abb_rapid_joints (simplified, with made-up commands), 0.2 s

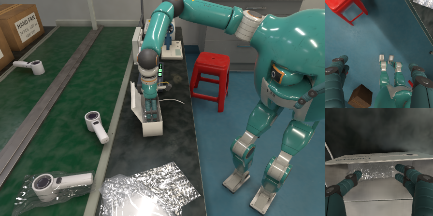R joints 123 82 -109 94 -75 68 160, 543 -349 47, 0 0 -100, 61 80 0, 72, tips 0 -46 145, 12 43 147, -12 43 147. L joints 133 78 -71 115 -62 101 -19, 419 182 275, 0 0 -100, 0 -100 0, 126, tips 0 75 145, 12 -74 147, -12 -74 147. Torso joints 361. Camera 997 194 637, -54 -56 -63, -72 69 0
T_ROB_R: MoveAbsJ [123.2,81.8,-108.5,93.9,-75.1,67.9,160.0], v10, fine, tool0;
T_ROB_R: g_MoveTo 72.2;
T_ROB_R: Set_thumb [0.0,-46.1,145.2];
T_ROB_R: Set_index [11.5,43.3,146.7];
T_ROB_R: Set_middle [-11.5,43.2,146.8];
T_ROB_L: MoveAbsJ [133.1,77.6,-70.5,115.3,-61.7,101.3,-18.5], v10, fine, tool0;
T_ROB_L: g_MoveTo 126.1;
T_ROB_L: Set_thumb [0.0,75.1,145.4];
T_ROB_L: Set_index [11.5,-74.0,146.6];
T_ROB_L: Set_middle [-11.5,-74.0,146.6];
Set_torso [361.1];

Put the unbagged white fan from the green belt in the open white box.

T_ROB_R: MoveAbsJ [126.6,83.1,-106.8,94.0,-73.8,73.4,159.3], v200, fine, tool0;
T_ROB_R: g_MoveTo 72.6;
T_ROB_R: Set_thumb [0.0,-46.0,144.9];
T_ROB_R: Set_index [11.5,43.7,146.2];
T_ROB_R: Set_middle [-11.5,44.4,146.7];
